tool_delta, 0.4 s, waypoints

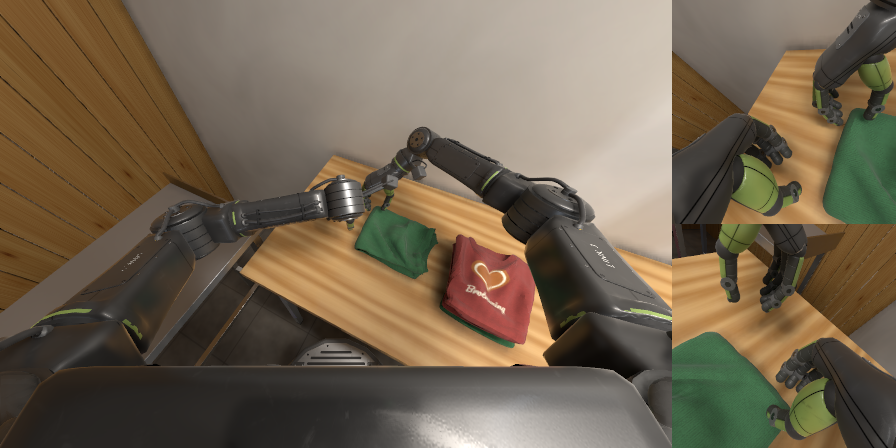R 123 539 441, 5 97 -22, -99 8 13, 29, tips 15 25 124, 21 68 125, 4 69 126, -12 69 122, -27 71 109. L 28 500 360, 20 98 -2, 37 -9 -93, 29, tips 15 -25 124, 21 -69 125, 4 -69 126, -13 -69 121, -27 -70 109. Base. Head 0 55. Camera 597, 0 82 57, 100 0 0

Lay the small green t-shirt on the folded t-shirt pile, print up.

R499500502500500500499t500499500i500500500m500500500r500500501l500500500 L529531545509507460501t500501500i500500501m500499499r500500500l500500500 B500500500
